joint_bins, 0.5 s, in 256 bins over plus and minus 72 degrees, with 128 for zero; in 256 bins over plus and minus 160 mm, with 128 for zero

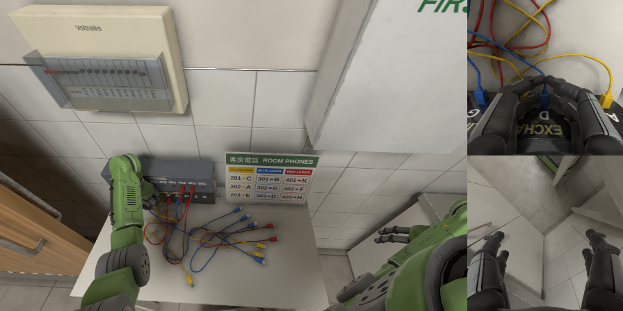R joints 66 -12 56 72 114 155 8, 243 -561 981, 0 0 -100, 77 64 0, 126, tips 18 -74 147, 18 74 147, -18 74 147, -18 -74 147. L joints 12 15 22 63 136 125 26, 553 296 889, 0 0 -100, 14 99 0, 0, tips 18 7 145, 18 -7 146, -18 -14 146, -18 13 146. Torso joints 810. Base. Camera 112 -9 1654, 66 -7 -75, -11 -99 0

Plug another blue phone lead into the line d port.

128 128 128 128 128 128 128 255 128 128 128 128 128 128 128 128 128 128 128 128 128 128 128 128 128 128 128 45 128 133 129 128 123 129 128 124 129 128 132 129 128 128 128 128
